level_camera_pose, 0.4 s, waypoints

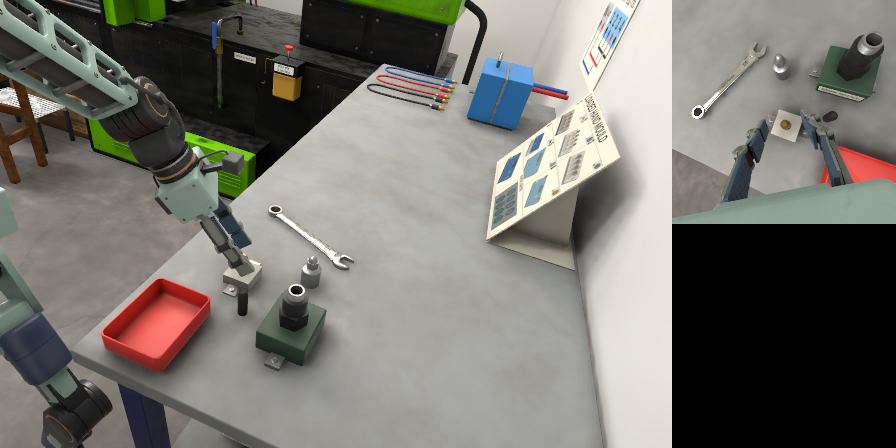R -90 496 555, 48 87 11, 22 0 -98, 58. Camera 1413, 9 60 80, 99 -14 0
R477624389548587511522500402058

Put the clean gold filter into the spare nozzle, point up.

R477625388548587511522500402058
